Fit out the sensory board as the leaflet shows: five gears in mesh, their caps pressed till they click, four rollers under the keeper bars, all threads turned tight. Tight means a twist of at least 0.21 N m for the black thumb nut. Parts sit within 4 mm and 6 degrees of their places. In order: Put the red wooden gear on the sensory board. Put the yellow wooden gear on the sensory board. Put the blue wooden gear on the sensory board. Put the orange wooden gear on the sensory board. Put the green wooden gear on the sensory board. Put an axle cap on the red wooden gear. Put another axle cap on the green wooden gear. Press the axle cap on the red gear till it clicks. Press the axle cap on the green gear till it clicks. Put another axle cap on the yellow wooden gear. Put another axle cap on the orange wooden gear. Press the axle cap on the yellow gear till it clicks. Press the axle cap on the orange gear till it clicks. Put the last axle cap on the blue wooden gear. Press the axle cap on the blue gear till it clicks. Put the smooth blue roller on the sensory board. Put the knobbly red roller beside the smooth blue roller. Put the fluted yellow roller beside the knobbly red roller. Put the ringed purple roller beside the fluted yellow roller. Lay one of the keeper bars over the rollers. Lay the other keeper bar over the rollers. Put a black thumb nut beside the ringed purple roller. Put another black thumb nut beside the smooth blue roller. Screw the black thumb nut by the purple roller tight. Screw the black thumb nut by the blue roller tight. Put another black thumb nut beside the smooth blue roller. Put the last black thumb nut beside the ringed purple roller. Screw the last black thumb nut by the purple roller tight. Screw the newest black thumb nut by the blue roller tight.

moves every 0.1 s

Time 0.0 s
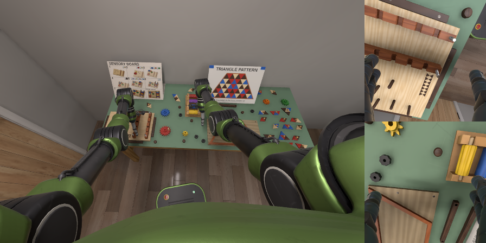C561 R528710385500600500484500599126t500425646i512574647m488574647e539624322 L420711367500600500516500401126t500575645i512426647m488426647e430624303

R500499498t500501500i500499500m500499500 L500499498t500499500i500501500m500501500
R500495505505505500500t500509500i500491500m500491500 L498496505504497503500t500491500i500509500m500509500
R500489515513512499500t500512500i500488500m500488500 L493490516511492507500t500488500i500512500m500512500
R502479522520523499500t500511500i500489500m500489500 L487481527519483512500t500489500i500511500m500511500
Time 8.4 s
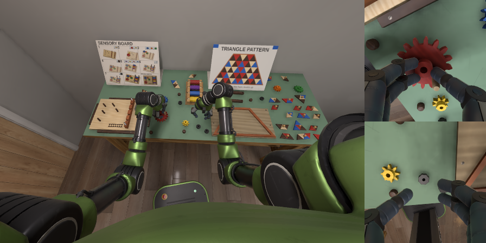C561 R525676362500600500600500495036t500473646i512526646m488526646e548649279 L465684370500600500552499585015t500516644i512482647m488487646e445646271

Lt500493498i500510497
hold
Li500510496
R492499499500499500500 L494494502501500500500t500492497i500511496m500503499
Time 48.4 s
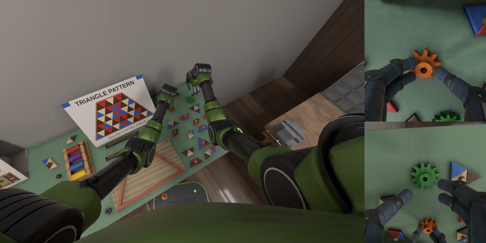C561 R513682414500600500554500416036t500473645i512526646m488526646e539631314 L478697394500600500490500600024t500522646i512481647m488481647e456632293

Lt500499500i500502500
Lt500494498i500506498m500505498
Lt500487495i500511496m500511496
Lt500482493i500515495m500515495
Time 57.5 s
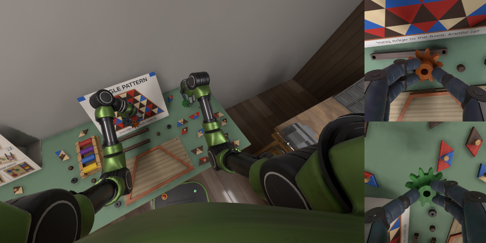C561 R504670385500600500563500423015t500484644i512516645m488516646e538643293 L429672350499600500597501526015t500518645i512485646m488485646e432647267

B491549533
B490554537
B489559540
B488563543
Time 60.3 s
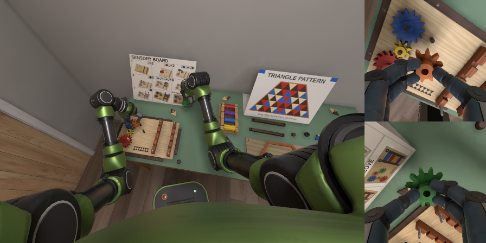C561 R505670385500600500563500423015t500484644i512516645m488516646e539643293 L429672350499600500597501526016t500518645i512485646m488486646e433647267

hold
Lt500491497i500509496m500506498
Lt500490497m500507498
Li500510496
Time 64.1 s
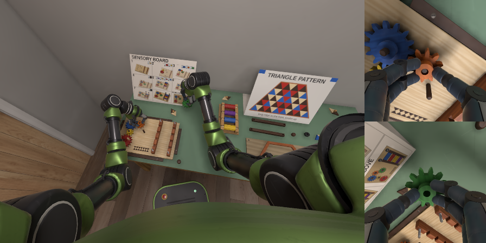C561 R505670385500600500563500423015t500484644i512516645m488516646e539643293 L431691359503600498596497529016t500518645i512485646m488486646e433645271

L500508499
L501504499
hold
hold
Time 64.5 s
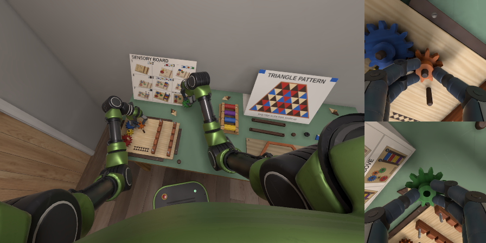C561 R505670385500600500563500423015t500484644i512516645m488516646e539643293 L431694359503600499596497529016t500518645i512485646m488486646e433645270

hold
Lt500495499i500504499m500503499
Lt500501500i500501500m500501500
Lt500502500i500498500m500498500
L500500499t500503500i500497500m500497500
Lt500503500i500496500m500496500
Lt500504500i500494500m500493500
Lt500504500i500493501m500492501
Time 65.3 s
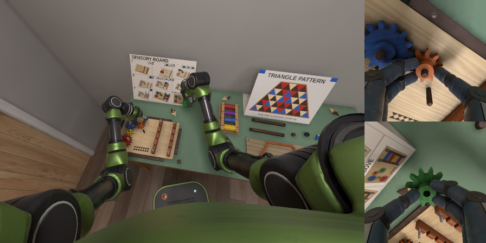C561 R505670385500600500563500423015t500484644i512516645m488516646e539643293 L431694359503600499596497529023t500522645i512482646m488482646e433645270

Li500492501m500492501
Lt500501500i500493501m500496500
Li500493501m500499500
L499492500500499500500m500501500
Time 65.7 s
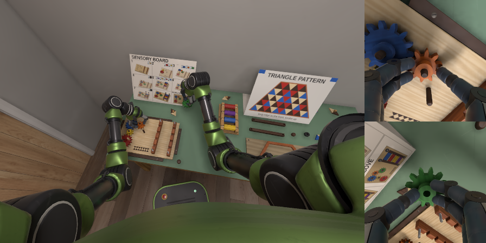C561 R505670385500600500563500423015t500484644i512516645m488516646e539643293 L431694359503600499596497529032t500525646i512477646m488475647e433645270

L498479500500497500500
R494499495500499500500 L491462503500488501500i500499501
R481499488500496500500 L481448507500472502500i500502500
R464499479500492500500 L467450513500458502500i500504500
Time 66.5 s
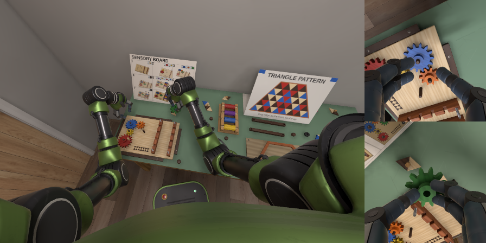C561 R484670373500600500577500436015t500484644i512516645m488516646e534644289 L412674367501600500558500581031t500525646i512476647m488476647e429644274

R430500460500476501500 L480499509500490501500
R430501459500475501500
R430503459500476501500
R433509460500478501500
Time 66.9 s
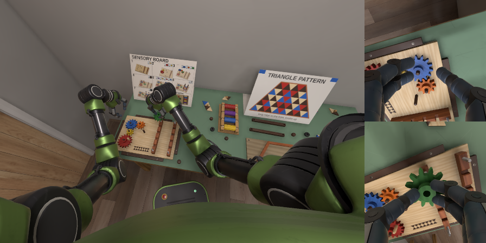C561 R460671360501600500592500460015t500484644i512516645m488516646e526643288 L407674369501600500551500586031t500525646i512477647m488476647e427643276

R436517463500481501500
R447525469500485501500
R462531477500490501500
R478527486 L501499499
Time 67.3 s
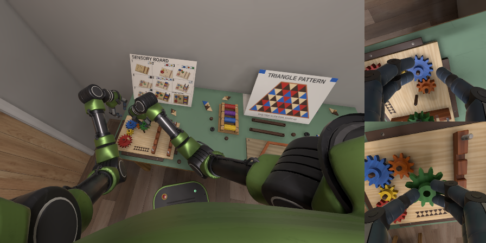C561 R440678349501600500598500479015t500484644i512516645m488516646e519641287 L407674369500600500551500586031t500525646i512477647m488476647e428643276

R491517493
R498507497
R501501499500500500500
hold
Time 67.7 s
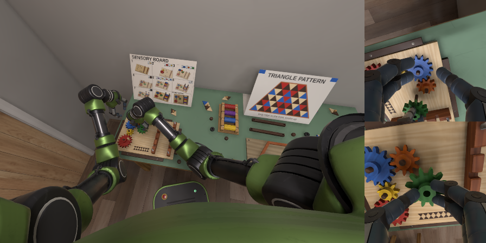C561 R438683347500600500598500480015t500484644i512516645m488516646e518641286 L407674369500600500551500586031t500525646i512477647m488476647e427643276

R501499499500500500500
R501500499
R501503499
R501506499499501500500
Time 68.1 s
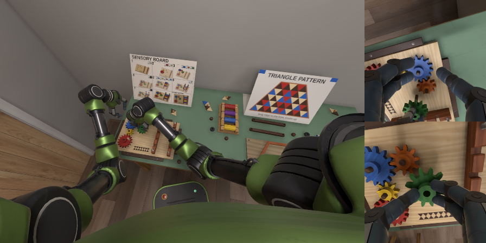C561 R438683347500600500598500480015t500484644i512516645m488516646e518641286 L407674369500600500551500586031t500525646i512477647m488476647e427643276

R501508498
R501508499
R501507499
R501506499
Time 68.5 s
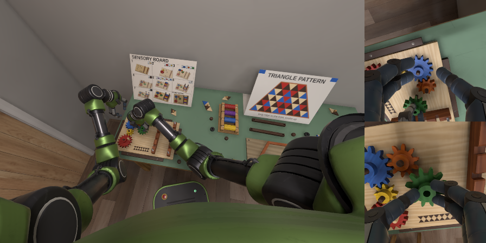C561 R438686347500600499598500479015t500484644i512516645m488516646e518641286 L407674369500600500551500586031t500525646i512477647m488476647e427643276

R501504499
hold
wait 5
L502499499
hold
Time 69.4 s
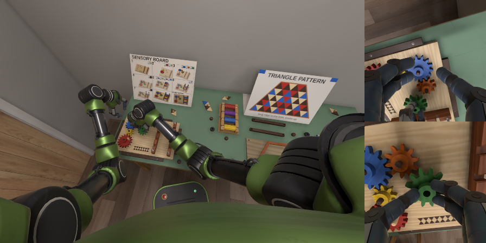C561 R438687347500600499598500479015t500484644i512516645m488516646e518641286 L407674369500600500551500586031t500525646i512477647m488476647e427643276

hold
R501505499
R501511499
R501515499
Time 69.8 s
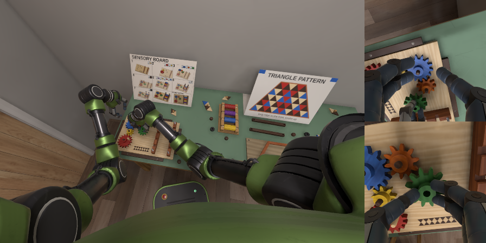C561 R437689347500600499598500479015t500484644i512516645m488516646e518641286 L408674369500600500551500586031t500525646i512477647m488476647e427643276

R501515499
R501512499
R501508499
R501504499500500501500
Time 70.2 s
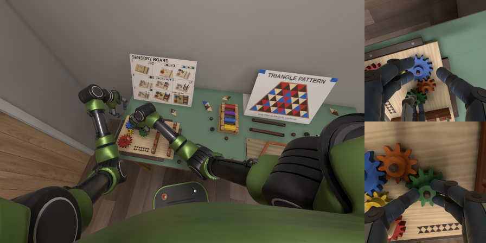C561 R437693347500600499598499479015t500484644i512516645m488516646e519641285 L408674369500600500551500586031t500525646i512477647m488476647e427643276

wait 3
Rt500506498i500495498m500494498
Rt500499500i500499500m500499500
Rt500498500i500501500m500501500
Rt500497500i500503500m500503500
Rt500497500i500504500m500504500
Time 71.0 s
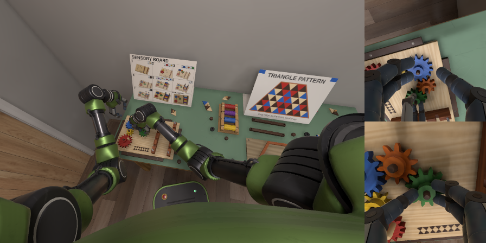C561 R437694347500600499598500479019t500481645i512517646m488518646e519641285 L407674369500600500551500586031t500525646i512477647m488476647e427643276

Rt500497500i500504500m500504500
Rt500497500m500504500
Rt500497500
R503492500
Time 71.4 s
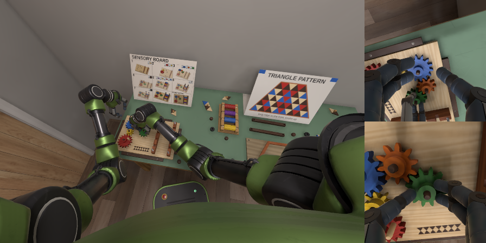C561 R437694347500600499598500479026t500478645i512521646m488522646e519641285 L408674369500600500551500586031t500525646i512477647m488476647e427643276

R505478500500501500500m500502500
R517466500500503500500i500501500m500501500 L509499498
R536461499500506500500t500499501i500502501 L523499495501502500500
R557468498500510500500m500500501 L543499491501504500500
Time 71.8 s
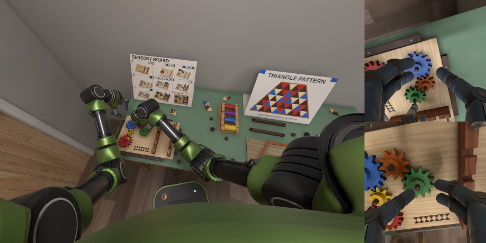C561 R445683347499600499597500475029t500476645i512522646m488523646e522643284 L412674368500600500552500586031t500525646i512477647m488476647e429643275

R572478498500512499500t500499501 L562499487500507500500
R580487498500514499500i500501500 L574498485500509500500
R582492498499515499500 L580499484500510500500
R583495498499517499500 L581499484500512500500
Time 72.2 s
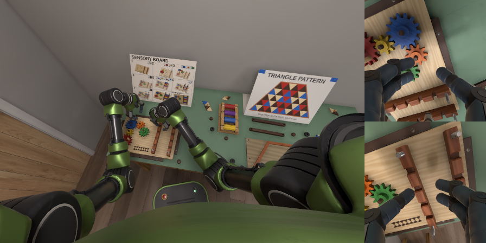C561 R470679347499600499592501460030t500476646i512523646m488523647e535648276 L435674364500600501560500580031t500525646i512477647m488476647e435646269

R582497499500518499500 L581499484500513500500
R582498499500519499500 L581499483500514499500
R582498499500520499500 L581499483500514499500
R583498498500521499500 L582500483500515499500
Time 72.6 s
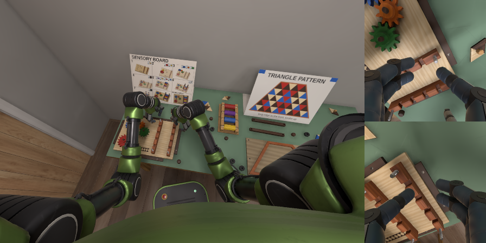C561 R497678347499600499580501441031t500476646i512523646m488523647e546651265 L463674358500600500572500569031t500525646i512477647m488476647e442648265

R583499498500521499500 L581500484500516499500
R582500498500522499500 L581499484500516499500
R582500498500522499500 L581499484500516499500
R582500498500523498500 L581500483500516500500
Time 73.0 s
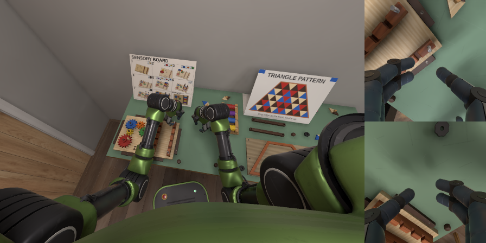C561 R525677347498600499563501422031t500476646i512523646m488523647e550651254 L490674353500600500584500554031t500525646i512477647m488476647e449647266

R582500498500523498500 L581500483500516499500
R582500499500524498500 L580500484500515499500
R582500499500524499500 L580501484500515499500
R582500499500524499500 L580502484500514499500
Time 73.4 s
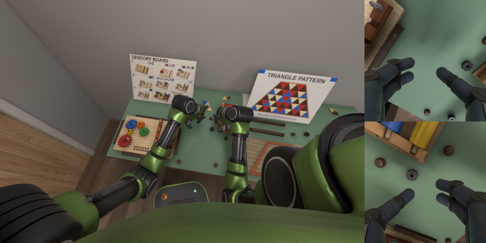C561 R552677346499600499539500408031t500476646i512523646m488523647e549651250 L517674348500600500592500538031t500525646i512477647m488476647e458645270

R582500498500523499500 L580503484500514499500
R582500498500523498500 L580504483500513499500
R582500498500523498500 L580505483500512499500
R582501498500523499500 L578510484500510499500
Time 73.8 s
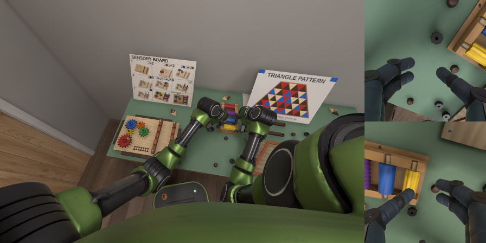C561 R580678346499600500514500401031t500476646i512523646m488523647e548651254 L545676343499600500597501524031t500525646i512477647m488476647e470639274

R582501499500522499500 L573517485500508499500
R582501499500521499500 L561525487500506499500
R582501499500520498500 L543532490
R582501498500520498500 L525529494
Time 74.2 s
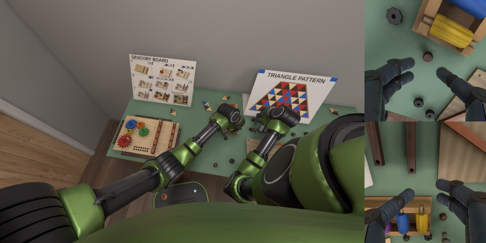C561 R607678346499600500489500401031t500476646i512523646m488523647e553651263 L564685339499600499598501517031t500525646i512477647m488476647e482632278

R582501498500519499500 L510519497501500499500
R582501498500518499500
R582502498500517499500
R582503498500516499500
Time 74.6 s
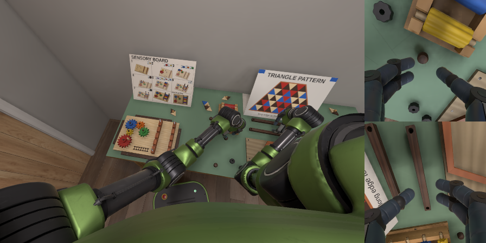C561 R635679345499600500469500405031t500476646i512523646m488523647e566648273 L566688338500600500598500517031t500525646i512477647m488476647e484631278

R582504499500515499500
R581506499500513499500
R578510499500510499500
R567516498500507498500
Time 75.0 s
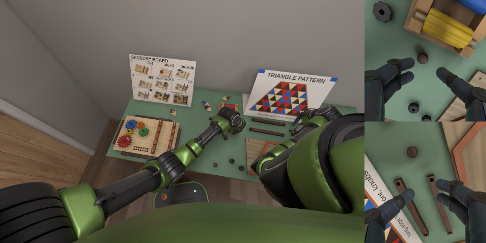C561 R661682345498600500456499410031t500476646i512523646m488523647e582642280 L566688338500600500598500518031t500525646i512477647m488476647e483631278

R551523498
R532523498
R516516499
hold
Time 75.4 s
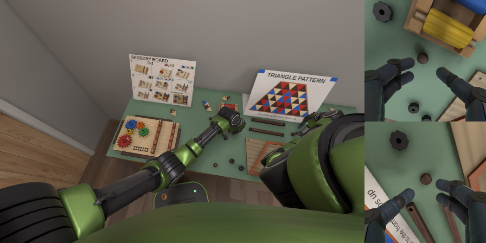C561 R672689345499600500454499411031t500476646i512523646m488523647e591637283 L566688338500600500598500518031t500525646i512477647m488476647e483631278

hold
hold
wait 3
R499498499 L498499499
hold
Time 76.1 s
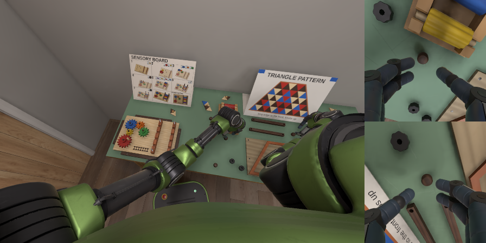C561 R672689345500600500454500411031t500476646i512523646m488523647e591637283 L566688338500600500598500518031t500525646i512477647m488476647e483631278

hold
hold
hold
R499511498 L499512498
R498522498 L499524498
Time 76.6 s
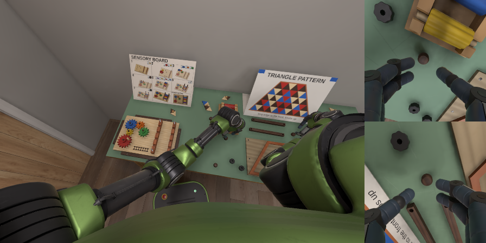C561 R673690345500600500454500411031t500476646i512523646m488523647e591637283 L566689338500600500598500518031t500525646i512477647m488476647e483631278

R498529498 L498532497
R499527498t500505500i500496500m500495500 L498529498t500496500i500504500m500504500
R499521499 L499523498t500495500i500505500m500505500
R499515498t500506500i500496500m500494500 L499516499t500495500i500505500m500505500
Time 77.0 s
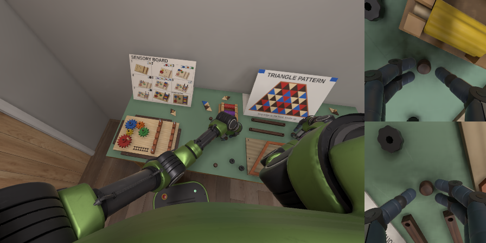C561 R672699345500600500454500411025t500479646i512521646m488520647e591637283 L565699338500600500598500518026t500522646i512479647m488479647e483631278

Rt500505500i500496500m500494500 L499509499t500495500i500505500m500505500
Rt500504500i500496500 L499503499t500495500i500505500m500505500
R499501499i500496500 Lt500493498i500505499m500505499
R499501499500500501500t500506498i500496499m500496498 Lt500484493i500512495m500512495
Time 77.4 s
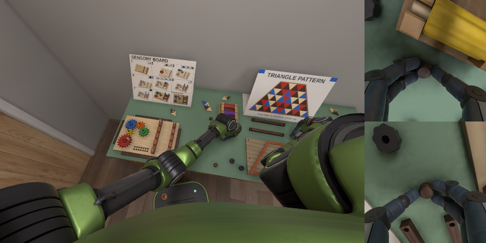C561 R673701345500600500454500411017t500483646i512517647m488515647e591637284 L566701338500600500598500518016t500517645i512484647m488483647e484630278

Rt500512495i500493497m500492496 Lt500487494i500511496m500511496
R499500499t500512495i500492497m500491497 L499500499t500489496
R499495499t500510496m500493498 L499496499t500489496i500511497m500511497
R499489499 L499490499t500488495i500512496m500512496
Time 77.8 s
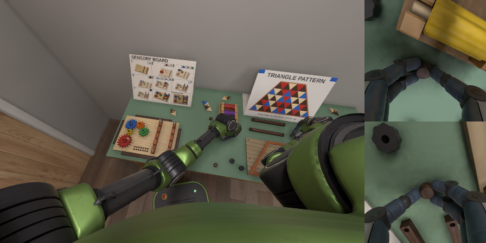C561 R672701345499600500454500411013t500485645i512517646m488513646e591637284 L565701338500600500598500518013t500515644i512485646m488485646e484630278

R499478499i500492497 L499478499i500511496m500511496
R499468498 L499469499t500488495
R499463498 L499464498t500489496i500510496m500510496
R499464498 L499465498
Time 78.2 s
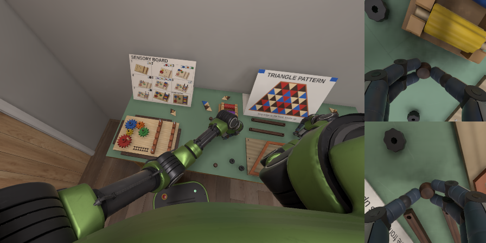C561 R672692345500600500454500411013t500485645i512517646m488513646e590637283 L565693338500600500598500518013t500515644i512485646m488485646e483632277

R499475499 L499475499t500490497i500509497m500509497
L499486499
Lm500508497
Lt500490496i500508497
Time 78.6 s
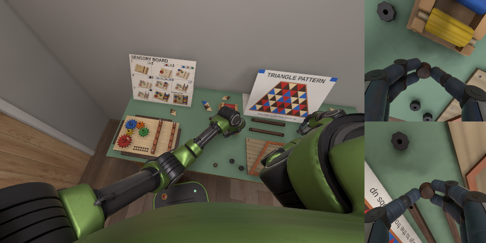C561 R672687345499600500454500411013t500485645i512517646m488513646e591637283 L565687338500600500598500518013t500515645i512485646m488485646e483632277

Lt500491496
Lt500492497i500507497m500507498
L494493499500499500500
L485483499500498500500
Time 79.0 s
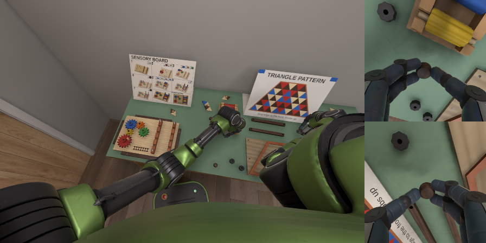C561 R672687345499600500454500411013t500485645i512517646m488513646e591637283 L565686338500600500598500518013t500515645i512485646m488485646e483632277

L468477498500495500500
R499498499 L449478497500492500500i500508497m500508497
L433484496500489500500
L424489496500487500500
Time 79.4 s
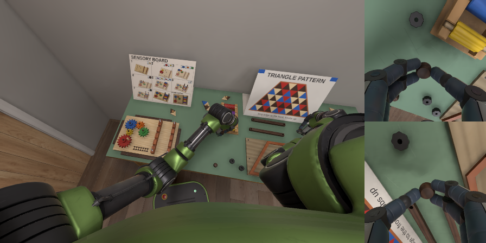C561 R672687345499600500454500411013t500485645i512517646m488513646e591637283 L551679338501600501597499525013t500515645i512485646m488485646e473639272

L420493495499485500500
L420496496499483501500
L420497496499482501500
L420498496500481501500
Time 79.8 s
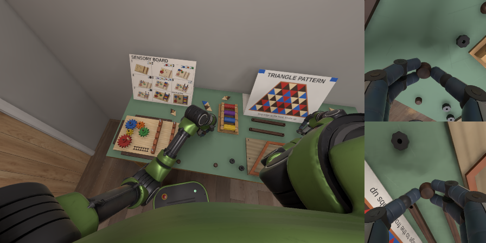C561 R672686345499600500454500411013t500485645i512517646m488513646e591637283 L525677337501600500590499543013t500515645i512485646m488485646e458646263

L419499496500481501500
Rt500508497 L419499496500480501500
L419500496500480501500t500491497
L419500495499480501500
